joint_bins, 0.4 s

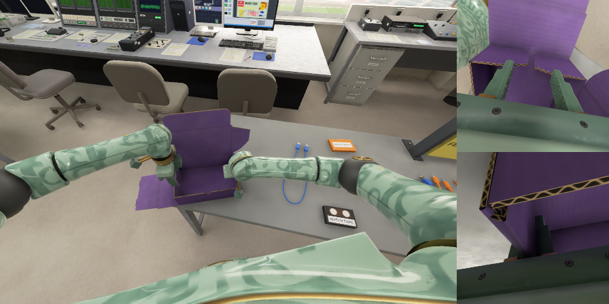R joints 49 29 -81 99 49 -90 103, 458 -114 29, 44 -2 -90, 3 100 0, 9. L joints 71 29 -90 92 96 -95 0, 456 125 87, 1 1 -100, 100 -8 1, 54. Torso joints 378. Base. Head -11 53. Camera 121 -14 628, 60 -12 -79, -20 -98 0

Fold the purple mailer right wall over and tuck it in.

128 128 128 128 127 127 129 15 128 128 128 128 128 128 128 127 128 128 128 128 128 128
